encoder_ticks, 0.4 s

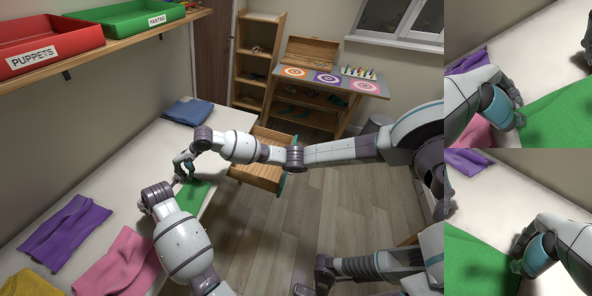R joints 65 13 -30 79 24 -84 30, 855 -70 846, -18 12 -98, 98 0 -19, 18, tips 22 39 153, 30 77 154, 6 77 154. L joints 68 25 -39 81 36 -79 33, 854 150 845, -18 -11 -98, -98 1 18, 22, tips 21 -37 153, 30 -79 154, 6 -80 154. Torso joints 480. Base. Camera 462 468 1649, 27 -68 -68, -91 -40 4
2788,2195,1702,2947,2317,1089,2388,18,22,39,153,30,77,154,6,77,154,2822,2335,1605,2965,2456,1151,2418,22,21,-37,153,30,-79,154,6,-80,154,480,0,0,2048

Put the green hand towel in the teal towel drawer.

2792,2194,1700,2942,2293,1140,2385,28,22,32,153,30,84,154,6,84,154,2824,2331,1608,2960,2427,1201,2415,32,21,-31,153,30,-86,154,6,-85,154,480,0,0,2048
